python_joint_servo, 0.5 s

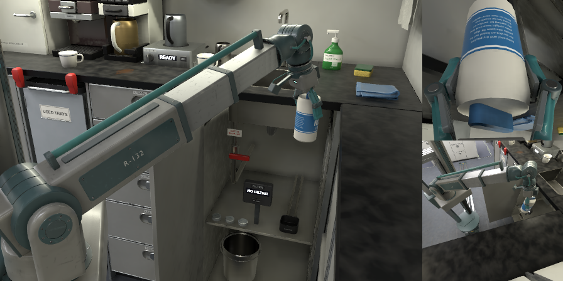R joints -28 108 131 134 -5 -89 14, 735 342 1111, 33 7 -94, -23 97 0, 65. Torso joints 611. Base. Camera 224 -635 1497, 20 89 -41, 98 -21 1
arm.servo_j([-0.491, 1.885, 0.131, 0.134, -0.092, -1.547, 0.245])
arm.gripper.move(0.065)
torso.move(0.611)
base.move(0.000, 0.000, 0.000)

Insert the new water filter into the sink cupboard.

arm.servo_j([-0.523, 1.690, 0.128, 0.131, -0.105, -1.357, 0.300])
arm.gripper.move(0.055)
